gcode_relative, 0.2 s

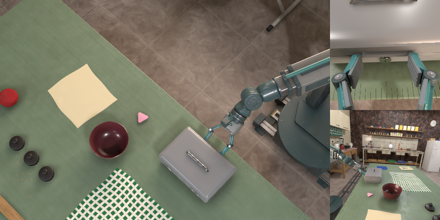R 650 -211 58, 82 0 -57, 0 -100 0, 70. Camera 1193 124 1877, -26 -29 -92, -70 72 -3

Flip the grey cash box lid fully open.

G91 G1 X3.2 Y-0.3 Z23.6 A0.0 B2.4 C0.0 S61.9
